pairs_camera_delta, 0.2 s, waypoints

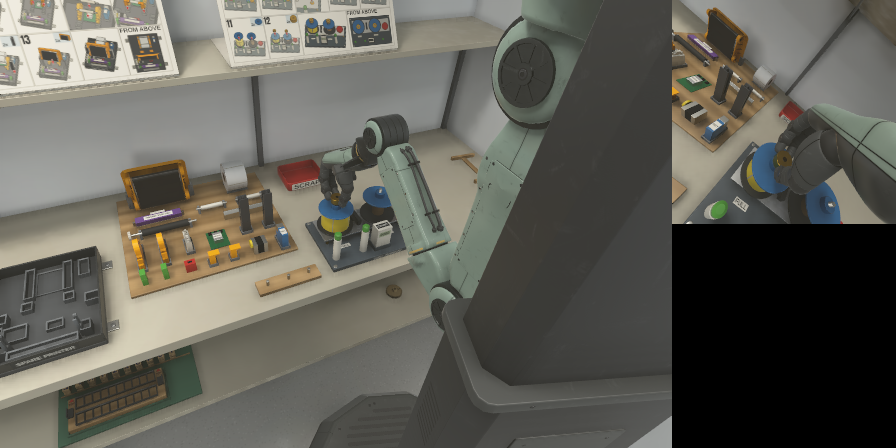R 2 -65 1007, -6 75 66, -52 -59 62, 20, tips 15 37 148, 31 75 149, 8 78 149, -14 52 68. Base. Camera 747, 6 -74 -67

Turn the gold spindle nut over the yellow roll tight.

position x=+2 y=-2 z=+1 rotation rx=+0.0 ry=+5.2 rz=+4.6 grip=-15 thumb thumb_x=+10 thumb_y=+35 thumb_z=-14 index index_x=-3 index_y=-15 index_z=-6 middle middle_x=-1 middle_y=-18 middle_z=-8 ring ring_x=+0 ring_y=-1 ring_z=+0 | base forward=+0 left=+0 turn_left=+0.0
